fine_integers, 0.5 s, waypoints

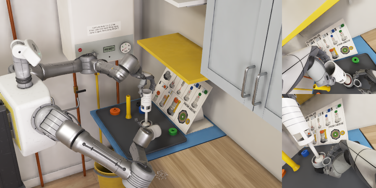R 618 -130 53, 13 80 -59, 99 -16 0, 26, tips 15 29 134, 25 70 135, 7 71 135, -11 47 60. L 649 -78 248, 0 0 -100, -98 -19 0, 49, tips 13 -16 134, 25 -81 135, 7 -81 135, -11 -47 60. Base. Camera -330 -1412 1224, 50 70 -51, 82 -58 0
61784,-13002,5271,-18086,-15329,-9207,2565,1495,2865,13418,2546,6977,13504,709,7123,13531,-1089,4692,6017,64865,-7799,24752,24213,-20008,-1,4857,1296,-1627,13389,2545,-8112,13505,667,-8095,13517,-1123,-4683,6029,0,0,0

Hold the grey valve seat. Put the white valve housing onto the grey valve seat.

61790,-13032,5271,-18097,-15323,-9211,1055,1580,4516,12956,2455,6335,13361,660,6296,13225,-1087,4632,6029,64909,-7773,21740,28904,-12315,-23,3381,1196,-3427,13089,2448,-7178,13345,669,-7152,13298,-1122,-4621,6019,1,1,-3
